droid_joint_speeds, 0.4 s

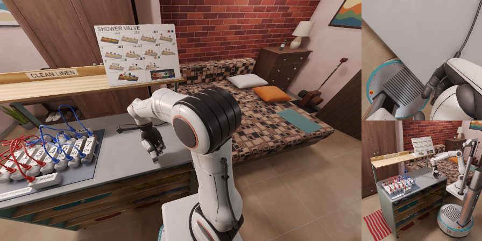R joints -25 13 110 -27 94 -16, 349 176 950, -83 -23 -51, 51 6 -86, 16, tips 25 40 154, 25 94 157, 9 62 105, -14 57 94, -30 55 85. Torso joints 470. Base. Head -15 43. Camera 21 136 1542, 71 -19 -68, -26 -97 0

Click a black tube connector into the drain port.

[0.19, 0.05, -0.17, 0.27, 0.07, -1.26, 0.88, 0.000, 0.000, 0.000, 0.000, 0.000, 0.000, 0.000, 0.000, 0.000, 0.000, 0.000, 0.000, 0.000, 0.000, 0.000, 0.000, 0.000, 0.000, 0.000, 0.00, 0.00]
